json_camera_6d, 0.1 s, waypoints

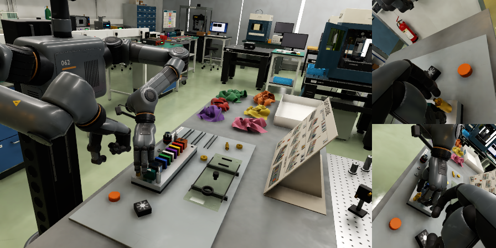R -192 87 654, -7 91 40, 53 -30 79, 15, tips 18 25 108, 26 68 109, 6 44 75, -13 40 67. L -148 134 836, -6 93 36, -18 -37 91, 30, tips 17 -25 124, 25 -68 125, 6 -76 125, -13 -41 66. Base. Camera 545, 7 -91 -40
{"right": {"position": [-0.192, 0.087, 0.654], "rotation": [-0.843, -0.270, 0.466, 0.534, -0.305, 0.789], "gripper": 0.015, "thumb": [0.018, 0.025, 0.108], "index": [0.026, 0.068, 0.109], "middle": [0.006, 0.044, 0.075], "ring": [-0.013, 0.040, 0.067]}, "left": {"position": [-0.148, 0.134, 0.836], "rotation": [-0.982, 0.007, -0.191, -0.180, -0.369, 0.912], "gripper": 0.030, "thumb": [0.017, -0.025, 0.124], "index": [0.025, -0.068, 0.125], "middle": [0.006, -0.076, 0.125], "ring": [-0.013, -0.041, 0.066]}, "base": [0.000, 0.000, 0.000]}

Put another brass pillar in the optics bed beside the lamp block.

{"right": {"position": [-0.192, 0.086, 0.654], "rotation": [-0.847, -0.258, 0.465, 0.529, -0.308, 0.791], "gripper": 0.015, "thumb": [0.018, 0.024, 0.108], "index": [0.026, 0.068, 0.109], "middle": [0.006, 0.044, 0.076], "ring": [-0.013, 0.040, 0.067]}, "left": {"position": [-0.148, 0.132, 0.835], "rotation": [-0.984, 0.001, -0.177, -0.165, -0.364, 0.917], "gripper": 0.026, "thumb": [0.017, -0.026, 0.124], "index": [0.025, -0.068, 0.124], "middle": [0.006, -0.068, 0.125], "ring": [-0.013, -0.041, 0.066]}, "base": [0.000, 0.000, 0.000]}
